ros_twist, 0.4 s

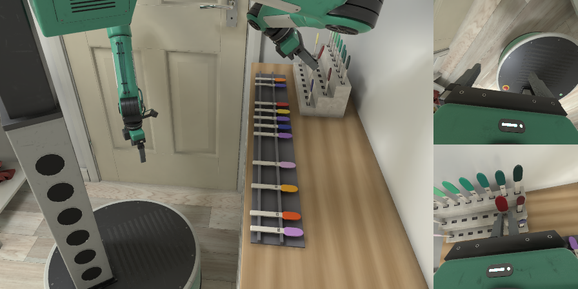R 622 -163 979, 62 -43 -66, -57 -82 0, 11. L 175 253 526, 0 0 -100, -2 -100 0, 110. Camera -77 -839 1412, 39 68 -62, 88 -48 1

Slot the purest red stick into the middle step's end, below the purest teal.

right_twist: {linear: {x: 0.059, y: -0.041, z: -0.033}, angular: {x: -0.27, y: -0.38, z: 0.01}}
right_gripper: {position: 0.007}
left_twist: {linear: {x: 0.000, y: 0.000, z: 0.000}, angular: {x: 0.00, y: 0.00, z: 0.00}}
left_gripper: {position: 0.110}
